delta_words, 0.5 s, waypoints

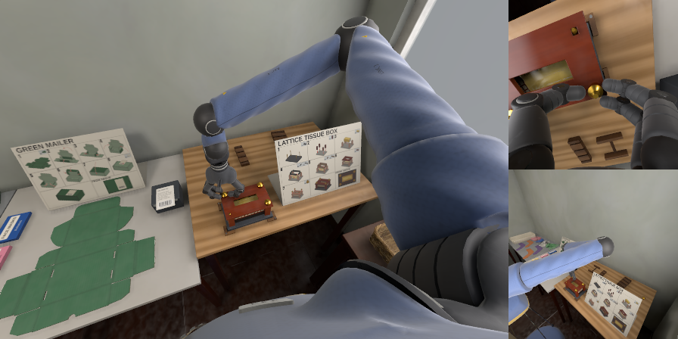R -121 658 445, 0 100 0, -100 0 5, 23, tips 0 -24 158, 15 23 160, -15 22 160. Base. Head -19 48. Camera 1586, 0 75 67, 100 0 0

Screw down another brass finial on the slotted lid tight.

R left 2 down 1 away 2 ccw 54 close 1t500500500i500500500m500500500 B500500500
